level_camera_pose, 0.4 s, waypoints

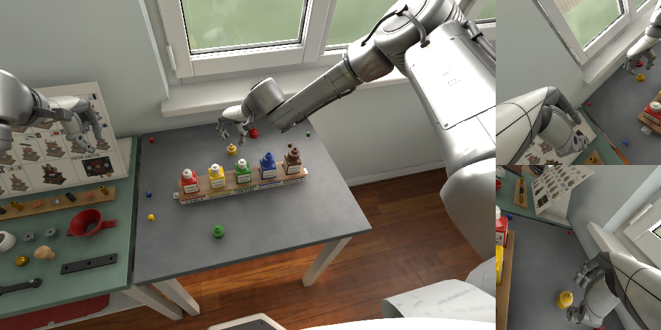R -51 589 585, 0 100 0, -85 0 53, 44, tips 14 21 134, 25 81 135, 7 81 135, -11 43 71. L -357 406 397, 0 100 0, 2 0 -100, 13, tips 15 -30 134, 16 -71 135, 7 -47 80, -11 -44 71. Base. Head -13 51. Camera 657, 0 78 63, 100 0 0
R487647396500600500415500553044t500500500i500500500m500500500r500500500 L411602349500600500502500400013t500500500i500500500m500500500r500500500 B500500500 E500500

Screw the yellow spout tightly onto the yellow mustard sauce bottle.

R486658397500600500415500553044t500501500m500499500 Li501501500r500500499
